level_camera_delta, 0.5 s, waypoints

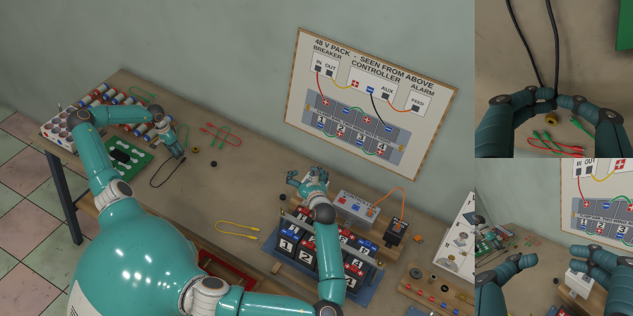R 290 1291 1161, -14 24 96, 99 0 15, 42, tips 0 -30 130, 12 29 130, -12 29 131. L -171 1578 1483, 32 95 -3, -62 24 75, 4, tips 0 12 131, 12 -7 131, -12 -9 131. Base. Camera 1603, 4 73 68, 100 -5 0

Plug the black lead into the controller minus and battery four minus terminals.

R498500502500500499501t500500500i500501500m500501500 L515413491512535486497t500476479i500518487m500521486 B500499500
